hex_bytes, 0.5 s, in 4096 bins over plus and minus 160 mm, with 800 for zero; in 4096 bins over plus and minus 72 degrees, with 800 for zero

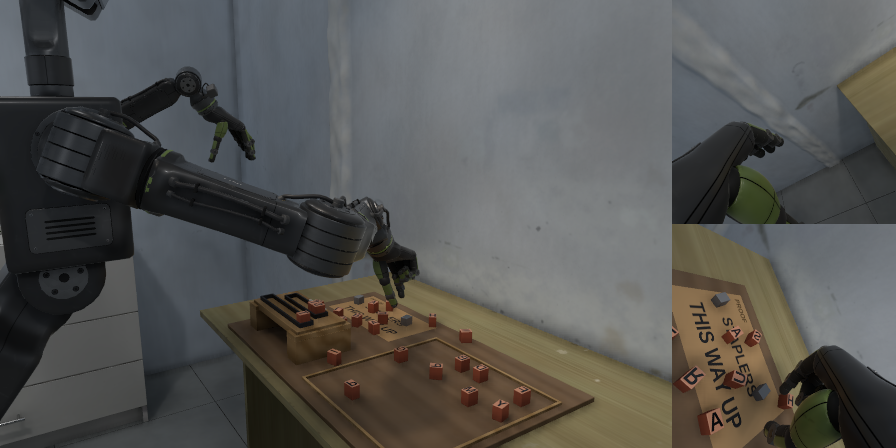R 124 376 1053, 24 97 -5, 42 -6 91, 20, tips 15 23 125, 15 71 126, 6 43 74, -10 40 66, -21 39 59. L -282 108 1430, -1 100 0, -81 -1 -59, 96, tips 15 12 123, 21 -106 124, 4 -106 125, -13 -107 122, -28 -104 102. Base. Camera 462, 0 20 98, 100 1 0

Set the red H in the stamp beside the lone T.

59FA479DF79276F692CB7800800800800800800800800800800800800800800800800800800800800800000800800800800800800800800800800800800800800800800800800
